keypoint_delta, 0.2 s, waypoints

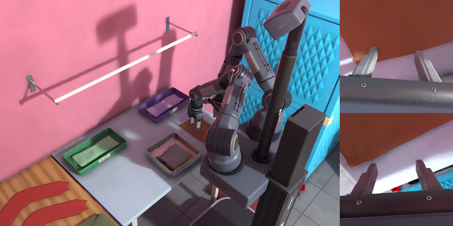R 300 1296 1479, 2 100 -5, -36 5 93, 63. L 163 1296 1424, 0 100 -2, 37 -2 -93, 61. Base. Camera 1351, 1 65 76, 100 -2 0

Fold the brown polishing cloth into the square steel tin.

R488502499509501505486498504 L501502488511500502490499503 B500500500
